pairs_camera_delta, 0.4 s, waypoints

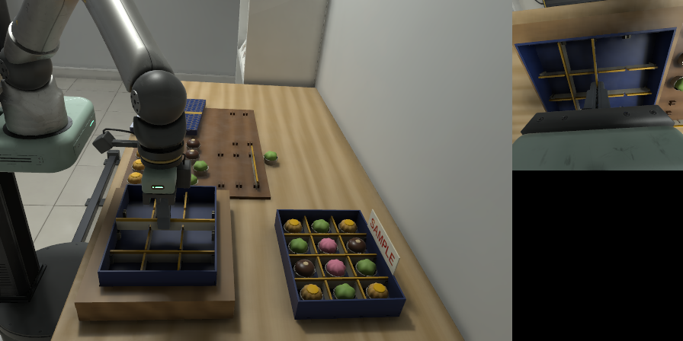R -158 85 696, -9 85 52, -9 -53 84, 2. Base. Camera 528, 8 -85 -52

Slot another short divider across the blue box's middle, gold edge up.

position x=+0 y=+2 z=+2 grip=-2
